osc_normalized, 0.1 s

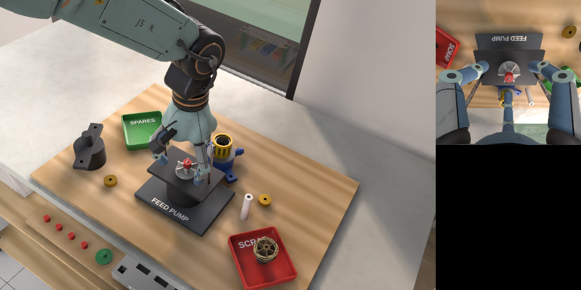R 445 -172 122, 1 0 -100, 62 79 0, 76, tips 0 -47 147, 40 23 146, -40 23 147. Camera -19 -392 689, 67 24 -71, 41 -91 9

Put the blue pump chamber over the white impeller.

[0.000, 0.000, 0.060, 0.000, 0.000, 0.000, -0.08, 0.000, 0.000, 0.000, 0.000, 0.000, 0.000, 0.000, 0.000, 0.000]
